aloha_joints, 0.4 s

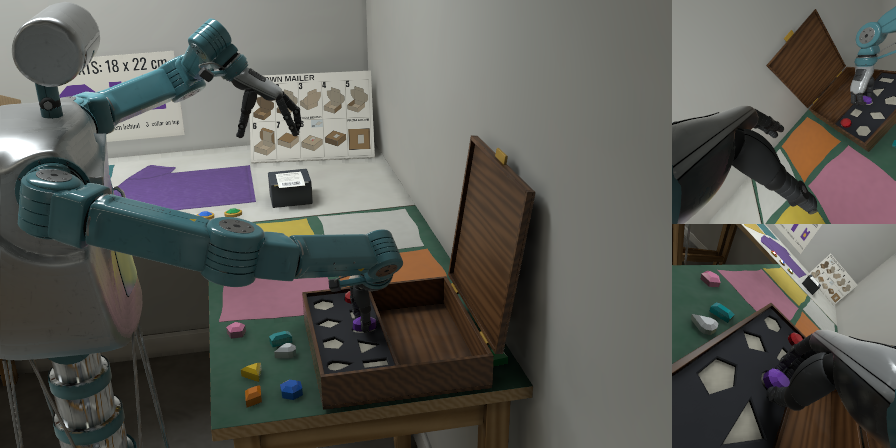R joints 79 28 -91 46 124 -64 -80, 574 -188 82, 0 0 -100, 8 100 0, 23, tips 16 27 124, 21 65 125, 4 64 125. L joints 99 37 -62 115 73 -98 58, 460 119 395, 0 0 -100, -97 24 0, 96, tips 15 12 123, 21 -106 124, 4 -106 125. Torso joints 369. Base. Camera 233 -1500 899, 20 89 -41, 97 -24 -5
[1.734, 0.647, -1.089, 2.008, 1.271, -1.715, 1.017, 1.00, 0.015, 0.012, 0.123, 0.021, -0.106, 0.124, 0.004, -0.106, 0.125, 1.384, 0.485, -1.595, 0.810, 2.166, -1.108, -1.403, 0.24, 0.016, 0.027, 0.124, 0.021, 0.065, 0.125, 0.004, 0.064, 0.125, 0.369, 0.000, 0.000, 0.000]

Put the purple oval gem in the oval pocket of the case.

[1.734, 0.647, -1.090, 2.007, 1.271, -1.715, 1.016, 1.00, 0.015, 0.012, 0.123, 0.021, -0.106, 0.124, 0.004, -0.106, 0.125, 1.376, 0.472, -1.590, 0.783, 2.167, -1.119, -1.426, 0.08, 0.016, 0.038, 0.122, 0.021, 0.058, 0.123, 0.004, 0.059, 0.124, 0.369, 0.000, 0.000, 0.000]
